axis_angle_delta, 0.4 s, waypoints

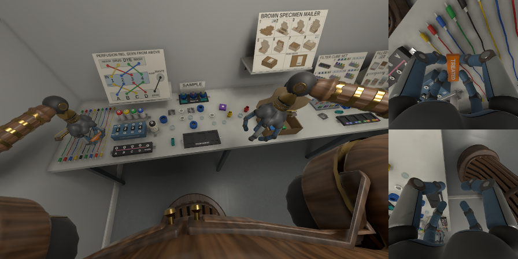R 416 -360 210, -5 23 -97, -70 69 20, 60, tips 0 -40 179, 39 0 179, 0 40 179, -40 0 179. L 604 546 65, 0 0 -100, -15 99 0, 44, tips 0 32 177, 32 -2 176, 2 -31 176, -31 2 176. Base. Head -8 56. Camera 105 -10 764, 56 -8 -83, -14 -99 0

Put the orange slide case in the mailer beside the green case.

right position: 0.0 0.0 0.0; thumb: 0.0 0.0 0.0; index: 0.0 0.0 0.0; middle: 0.0 0.0 0.0; ring: 0.1 0.0 0.0
left position: 0.0 0.0 0.3; rotation: -0.38 0.92 0.09 0.3; gripper: 2.9; thumb: 0.0 -0.5 -0.2; index: -0.7 0.6 -0.3; middle: -0.5 0.6 -0.2; ring: 0.6 -0.6 -0.2
base: 0.0 0.0 0.0
